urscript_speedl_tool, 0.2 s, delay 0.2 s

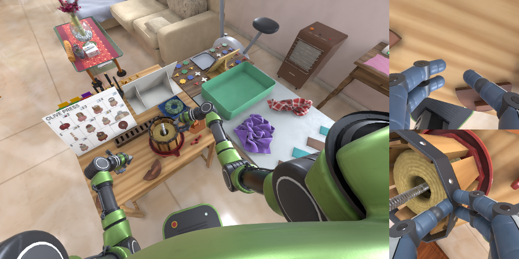R -90 809 492, -44 90 1, 90 44 0, 0, tips 0 -8 145, 12 7 146, -12 8 146. L -380 862 284, -14 98 13, 65 -1 76, 21, tips 0 20 146, 12 -18 146, -12 -19 147. Base. Camera 1757, 0 86 51, 100 0 0

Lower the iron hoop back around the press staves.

speedl(in_tool([0.024, -0.001, -0.063, -0.01, 0.08, 0.16]), a=5) # right
rq_move(234) # right
set_thumb([0.000, -0.026, -0.001]) # right
set_index([0.000, 0.023, 0.000]) # right
set_middle([0.000, 0.018, 0.000]) # right
speedl(in_tool([-0.034, -0.152, 0.037, 0.03, 0.18, 0.65]), a=5) # left
rq_move(211) # left
set_thumb([0.000, 0.000, 0.000]) # left
set_index([0.000, 0.000, 0.000]) # left
set_middle([0.000, 0.000, 0.000]) # left
set_base([0.000, 0.000, 0.00])
